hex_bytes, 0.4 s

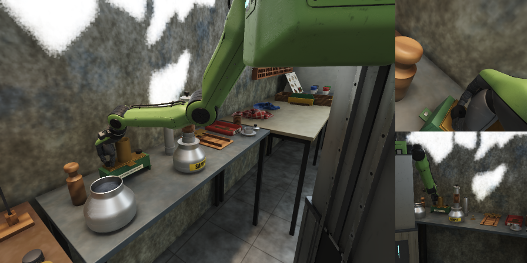R -354 380 710, 2 100 3, -85 0 52, 10, tips 15 30 124, 18 64 125, 7 45 63, -10 43 56. Base. Camera 480, -1 34 94, 100 2 0

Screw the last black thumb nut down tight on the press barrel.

800800800800800800D527D76E08507E89138508007FD80D8007F27FF800800800
